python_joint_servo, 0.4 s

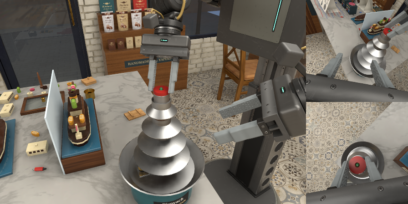R joints 112 -5 -103 79 -57 5 -44, 589 126 363, 34 34 -88, 70 -72 -1, 38. L joints 107 72 -106 114 -33 10 -91, 568 313 368, 53 -62 -58, -76 -65 0, 68. Torso joints 822. Base. Camera 833 530 615, -41 -75 -53, -87 49 -2
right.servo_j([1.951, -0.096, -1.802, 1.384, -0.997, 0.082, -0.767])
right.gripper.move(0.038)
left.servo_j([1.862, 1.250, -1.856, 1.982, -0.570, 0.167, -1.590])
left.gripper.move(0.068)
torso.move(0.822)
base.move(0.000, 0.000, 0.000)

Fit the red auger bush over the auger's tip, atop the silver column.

right.servo_j([1.951, -0.097, -1.802, 1.384, -0.998, 0.081, -0.766])
right.gripper.move(0.057)
left.servo_j([1.862, 1.252, -1.856, 1.983, -0.570, 0.167, -1.590])
